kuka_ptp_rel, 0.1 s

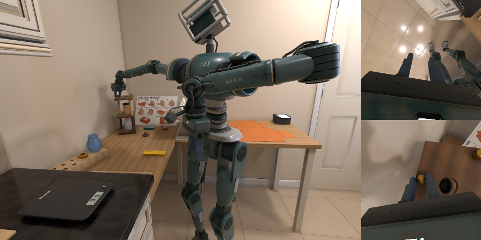R joints 36 102 -59 54 -98 54 55, 215 -889 324, 0 -59 -81, -100 1 0, 24. L joints 107 66 -114 123 92 -80 36, 370 272 271, -1 0 -100, -35 -94 0, 37. Torso joints 504. Base. Camera 727 672 536, -58 -77 -28, -79 61 -3

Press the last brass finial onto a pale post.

R: PTP_REL {A1 -0.01, A2 0.08, A3 -0.09, A4 0.13, A5 0.05, A6 -0.05, A7 0.08}
R: GRIP(0.0)
